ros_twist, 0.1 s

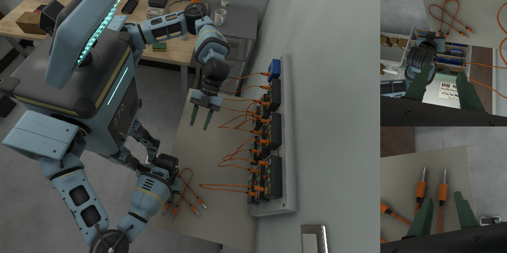R 333 -296 35, 6 -54 -84, -99 -11 0, 34. L 409 -31 287, -12 -74 -66, 99 -17 0, 42. Base. Camera 449 -366 896, -10 46 -88, 98 22 0

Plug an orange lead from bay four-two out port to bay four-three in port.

right_twist: {linear: {x: 0.003, y: -0.028, z: -0.051}, angular: {x: 0.00, y: 0.00, z: 0.00}}
right_gripper: {position: 0.034}
left_twist: {linear: {x: 0.000, y: 0.000, z: 0.000}, angular: {x: 0.00, y: 0.00, z: 0.00}}
left_gripper: {position: 0.042}
cmd_vel: {linear: {x: 0.000, y: 0.000}, angular: {z: 0.00}}
